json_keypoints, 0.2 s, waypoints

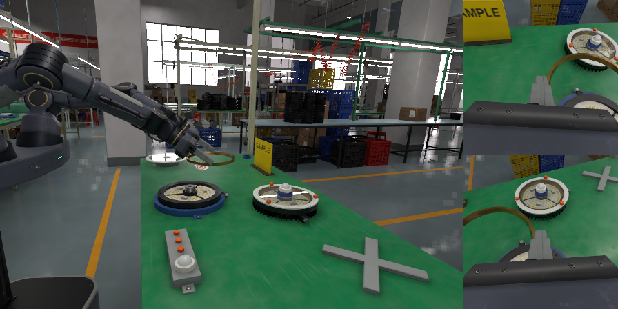R 773 -139 162, 82 -2 -58, -1 -100 2, 0. L 774 61 162, 82 2 -57, 2 -100 -1, 0. Base. Camera 774 -1009 385, 8 97 -22, 100 -8 3
{"right": {"points": [674.8, -136.7, 230.6, 773.1, -129.2, 161.4, 772.8, -149.2, 161.7]}, "left": {"points": [675.8, 58.3, 230.3, 774.5, 50.6, 161.7, 774.1, 70.6, 161.9]}, "base": [0.0, 0.0, 0.000]}

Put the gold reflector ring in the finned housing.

{"right": {"points": [674.6, -132.7, 231.0, 772.7, -122.8, 161.9, 772.7, -142.8, 161.9]}, "left": {"points": [674.7, 52.7, 230.5, 773.1, 42.5, 161.9, 773.1, 62.5, 161.8]}, "base": [-14.0, 5.5, 0.009]}
